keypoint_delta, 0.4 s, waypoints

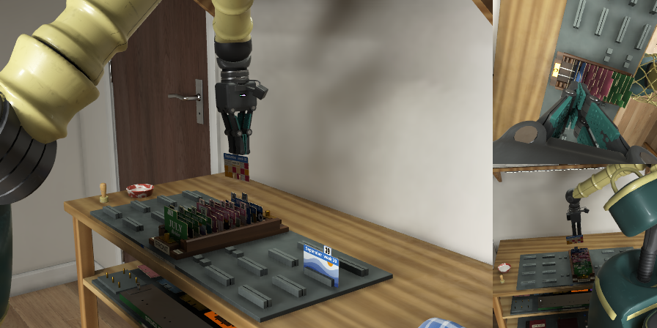R -23 330 1527, 4 100 -7, -82 -1 -57, 0. Camera 541, 0 24 97, 100 2 0

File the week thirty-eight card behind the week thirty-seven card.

R538559497499500496507500501
